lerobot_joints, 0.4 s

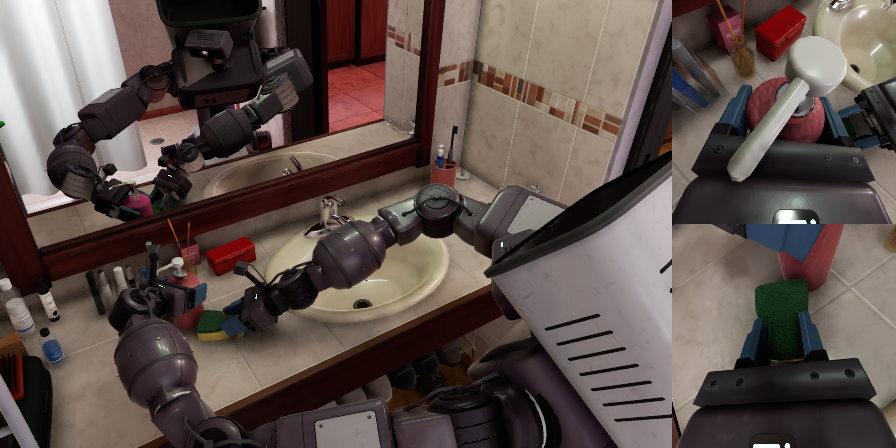R joints 147 21 -103 69 42 -26 -106, 844 293 829, 56 67 -49, 76 -65 -1, 37. L joints 100 73 -32 64 -52 63 -64, 940 338 887, 40 -82 -42, -90 -44 0, 71. Torso joints 8. Camera 29 709 1699, 61 -55 -57, -67 -74 -1
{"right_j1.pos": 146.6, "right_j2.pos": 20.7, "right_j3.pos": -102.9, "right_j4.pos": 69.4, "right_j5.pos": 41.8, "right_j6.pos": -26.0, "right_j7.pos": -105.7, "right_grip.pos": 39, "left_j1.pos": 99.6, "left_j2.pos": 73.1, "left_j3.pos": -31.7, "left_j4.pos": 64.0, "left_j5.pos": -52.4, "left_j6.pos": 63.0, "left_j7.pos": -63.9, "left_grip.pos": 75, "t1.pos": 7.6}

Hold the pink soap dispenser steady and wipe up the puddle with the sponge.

{"right_j1.pos": 146.6, "right_j2.pos": 18.7, "right_j3.pos": -103.0, "right_j4.pos": 67.5, "right_j5.pos": 42.5, "right_j6.pos": -26.3, "right_j7.pos": -105.9, "right_grip.pos": 35, "left_j1.pos": 99.6, "left_j2.pos": 73.1, "left_j3.pos": -31.6, "left_j4.pos": 64.0, "left_j5.pos": -52.3, "left_j6.pos": 63.1, "left_j7.pos": -64.0, "left_grip.pos": 69, "t1.pos": 7.4}
